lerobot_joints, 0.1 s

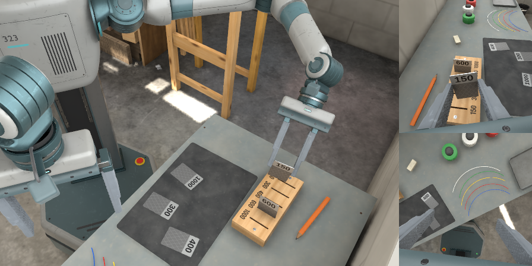R joints 119 -2 -102 52 -60 98 -128, 678 52 325, 0 0 -100, 0 -100 0, 128. L joints 47 91 -53 97 129 -51 -49, 566 519 113, 49 -56 -67, -66 -74 12, 50. Torso joints 630. Camera 1012 161 849, -63 20 -75, 30 95 0
{"right_j1.pos": 118.5, "right_j2.pos": -1.7, "right_j3.pos": -102.3, "right_j4.pos": 51.6, "right_j5.pos": -59.8, "right_j6.pos": 97.9, "right_j7.pos": -127.7, "right_grip.pos": 100, "left_j1.pos": 47.3, "left_j2.pos": 90.7, "left_j3.pos": -53.4, "left_j4.pos": 97.3, "left_j5.pos": 129.1, "left_j6.pos": -51.1, "left_j7.pos": -48.5, "left_grip.pos": 39, "t1.pos": 630.1}

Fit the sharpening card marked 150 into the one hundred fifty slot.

{"right_j1.pos": 118.5, "right_j2.pos": -1.7, "right_j3.pos": -102.3, "right_j4.pos": 51.6, "right_j5.pos": -59.8, "right_j6.pos": 98.0, "right_j7.pos": -127.7, "right_grip.pos": 100, "left_j1.pos": 45.2, "left_j2.pos": 89.1, "left_j3.pos": -55.2, "left_j4.pos": 86.6, "left_j5.pos": 145.4, "left_j6.pos": -56.7, "left_j7.pos": -77.9, "left_grip.pos": 36, "t1.pos": 630.1}
